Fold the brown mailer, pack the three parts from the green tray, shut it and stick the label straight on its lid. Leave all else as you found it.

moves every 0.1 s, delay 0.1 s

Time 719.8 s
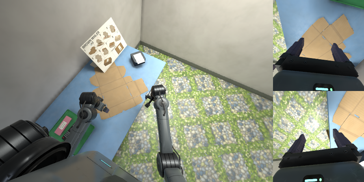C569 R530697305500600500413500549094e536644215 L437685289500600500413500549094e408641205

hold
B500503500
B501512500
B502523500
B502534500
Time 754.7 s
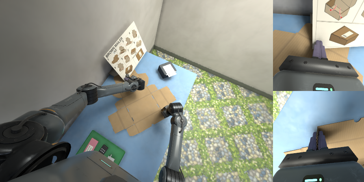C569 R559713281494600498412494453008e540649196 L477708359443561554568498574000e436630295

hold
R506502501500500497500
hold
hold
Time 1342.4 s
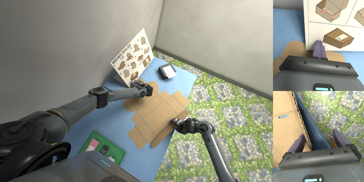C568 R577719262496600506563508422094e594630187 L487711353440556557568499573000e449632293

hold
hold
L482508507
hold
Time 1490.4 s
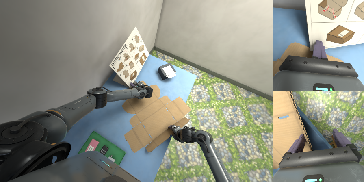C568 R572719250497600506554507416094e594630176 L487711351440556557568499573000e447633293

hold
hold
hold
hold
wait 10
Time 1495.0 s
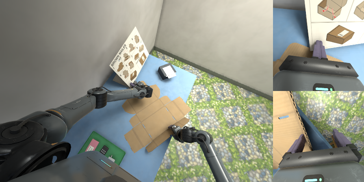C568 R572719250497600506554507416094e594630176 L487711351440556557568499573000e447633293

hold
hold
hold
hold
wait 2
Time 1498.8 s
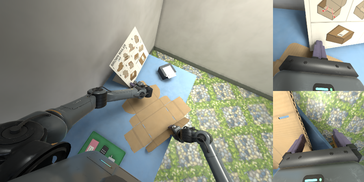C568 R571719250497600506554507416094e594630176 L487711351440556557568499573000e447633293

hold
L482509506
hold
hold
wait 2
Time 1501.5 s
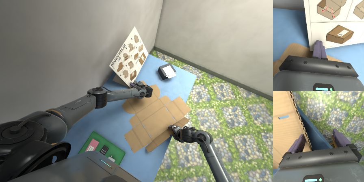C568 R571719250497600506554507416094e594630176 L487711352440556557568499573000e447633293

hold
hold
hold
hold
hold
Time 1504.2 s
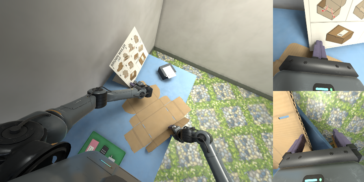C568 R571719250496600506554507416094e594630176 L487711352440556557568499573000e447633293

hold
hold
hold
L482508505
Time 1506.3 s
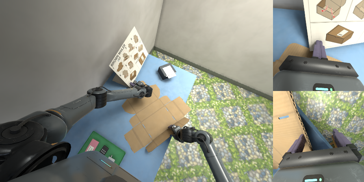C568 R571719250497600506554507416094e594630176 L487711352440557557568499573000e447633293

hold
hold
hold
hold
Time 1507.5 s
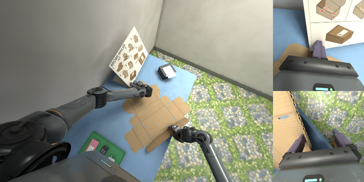C568 R571719250497600506554507416094e594630176 L486711352440557557568499573000e447633293

hold
hold
R510512481
hold
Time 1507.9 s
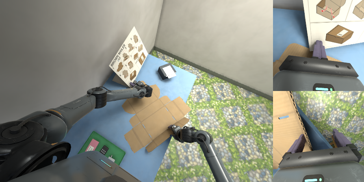C568 R571719250497600506554507416094e594630176 L486711352440556557568499573000e447633293

hold
hold
hold
hold
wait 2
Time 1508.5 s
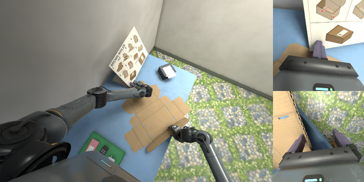C568 R571719250497600506554507416094e594630176 L486711352440557557568499573000e447633293

hold
hold
hold
hold
hold
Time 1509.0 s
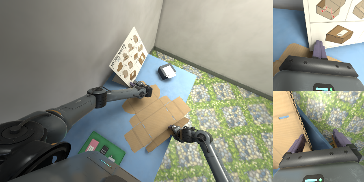C568 R571719250497600506554507416094e594630176 L486711352440557557568499573000e447633293

hold
hold
hold
hold
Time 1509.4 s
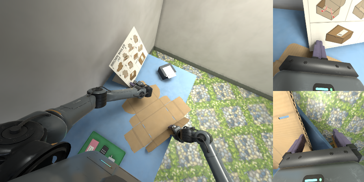C568 R571719250497600506554507416094e594630176 L486711352440556557568499573000e447633293

hold
hold
hold
hold
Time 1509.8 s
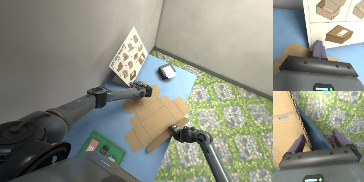C568 R571719250497600506554507416094e594630176 L486711352440556557568499573000e447633293

hold
hold
hold
hold
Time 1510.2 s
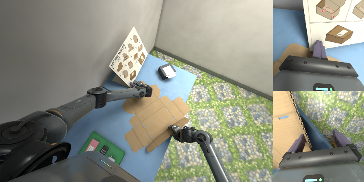C568 R571719250497600506554507416094e594630176 L486711352440556557568499573000e447633293

hold
hold
hold
hold
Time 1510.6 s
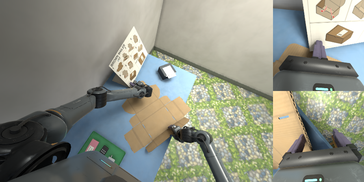C568 R571719250497600506554507416094e594630176 L486711352440556557568499573000e447633293

hold
hold
hold
hold
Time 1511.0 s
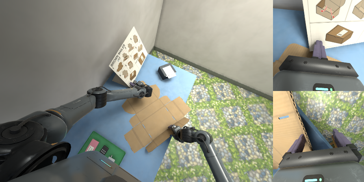C568 R571719250497600506554507416094e594630176 L486711352440556557568499573000e447633293

hold
hold
hold
hold
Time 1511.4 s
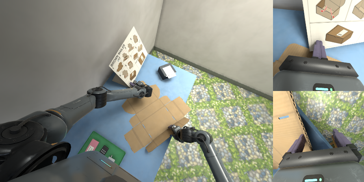C568 R571719250497600506554507416094e594630176 L486711352440556557568499573000e447633293

hold
hold
hold
hold
hold
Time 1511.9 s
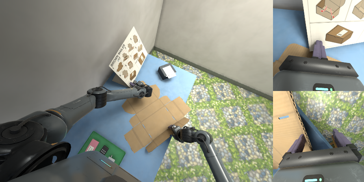C568 R571719250497600506554507416094e594630176 L486711352440556557568499573000e446633293

hold
hold
hold
hold
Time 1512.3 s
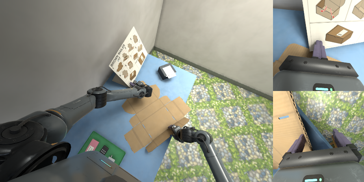C568 R571719250497600506554507416094e594630176 L486711352440556557568499573000e447633293

hold
hold
hold
hold
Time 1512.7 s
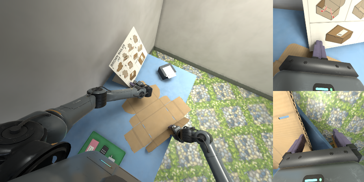C568 R571719250496600506554507416094e594630176 L486711352440556557568499573000e446633293

hold
hold
hold
hold
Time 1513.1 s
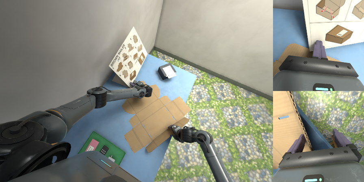C568 R571719250496600506554507416094e594630176 L486711352440556557568499573000e446633293

hold
hold
hold
hold
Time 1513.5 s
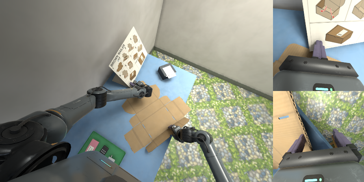C568 R571719250497600506554507416094e594630176 L486711352440556557568499573000e446633293

hold
hold
R510512482 L482508506
hold
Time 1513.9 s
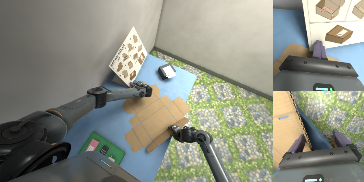C568 R571719250497600506554507416094e594630176 L486711352440556557568499573000e446633293

hold
hold
hold
hold
L481508507
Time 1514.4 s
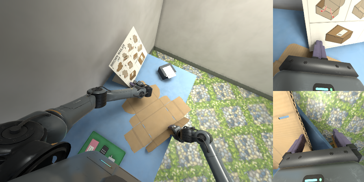C568 R571719250497600506554507416094e594630176 L486711352440556557568499573000e446633294

hold
hold
hold
hold
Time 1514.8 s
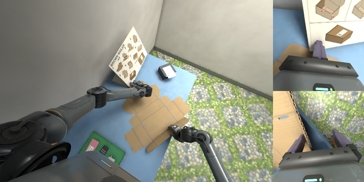C568 R571719250496600506554507416094e594630176 L486711352440557557568499573000e446633294

hold
hold
hold
hold
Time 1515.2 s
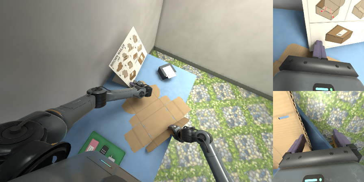C568 R571719250496600506554507416094e594630176 L486711352440557557568499573000e446633294

hold
hold
hold
hold
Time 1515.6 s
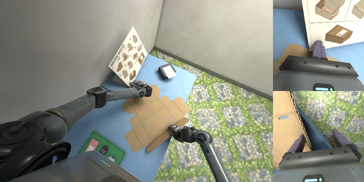C568 R571719250496600506554507416094e594630176 L486711352440557557568499573000e446633294

hold
hold
hold
hold
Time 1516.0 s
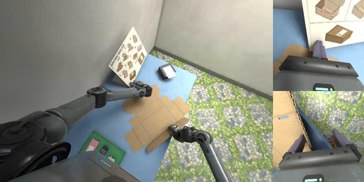C568 R571719250496600506554507416094e594630176 L486711352440557557568499573000e446632294

hold
hold
hold
hold
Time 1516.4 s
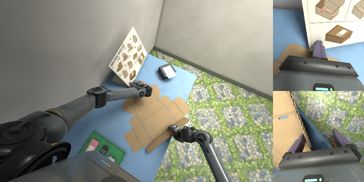C568 R571719250496600506554507416094e594630176 L486711352440557557568499573000e446633294

hold
hold
hold
hold
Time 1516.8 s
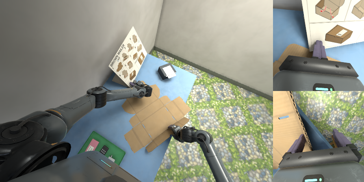C568 R571719250496600506554507416094e594630176 L486711352440557557568499573000e446633294

hold
hold
hold
hold
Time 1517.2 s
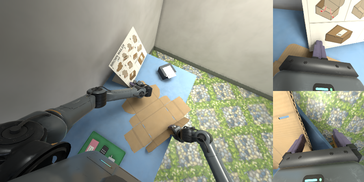C568 R571719250496600506554507416094e594630176 L486711352440557557568499573000e446633294

hold
hold
hold
hold
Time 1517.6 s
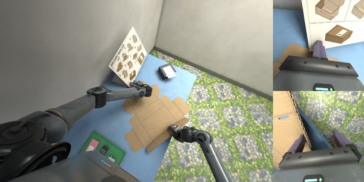C568 R571719250497600506554507416094e594630176 L486711352440557557568499573000e446633294

hold
hold
hold
hold
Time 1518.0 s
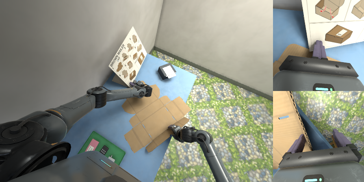C568 R571719250496600506554507416094e594630176 L486711352440557557568499573000e446633294

hold
hold
hold
hold
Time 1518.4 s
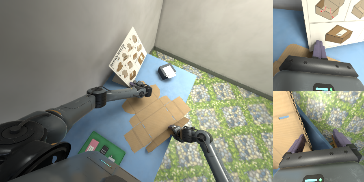C568 R571719250496600506554507416094e594630176 L486711352440557557568499573000e446632294

hold
hold
hold
hold
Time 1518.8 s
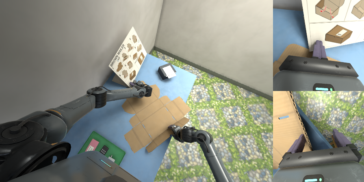C568 R571719250496600506554507416094e594630176 L486711353440557557568499573000e446633294

hold
hold
hold
hold
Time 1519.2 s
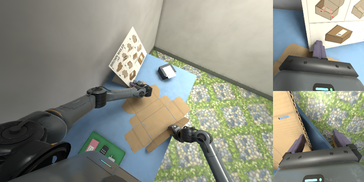C568 R571719250496600506554507416094e594630176 L486711352440557557568499573000e446632294

hold
hold
hold
hold
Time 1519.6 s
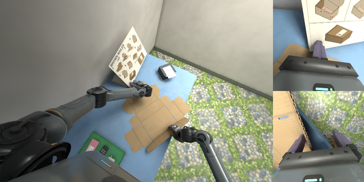C568 R571719250497600506554507416094e594630176 L486711352440556557568499573000e446632294

hold
hold
hold
hold
hold
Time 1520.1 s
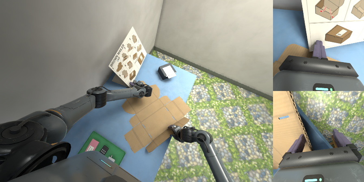C568 R571719250496600506554507416094e594630176 L486711353440556557568499573000e446632294

hold
hold
hold
hold
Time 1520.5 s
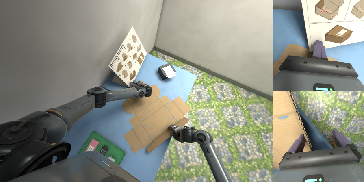C568 R571719250496600506554507416094e594630176 L486711353440557557568499573000e446633294

hold
hold
hold
hold
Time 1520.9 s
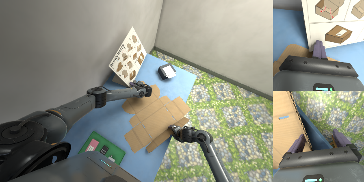C568 R571719250496600506554507416094e594630176 L486711353440556557568499573000e446633294

hold
hold
hold
hold
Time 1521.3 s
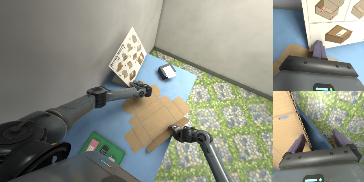C568 R571719250496600506554507416094e594630176 L486711353440557557568499573000e446632294

hold
hold
hold
hold
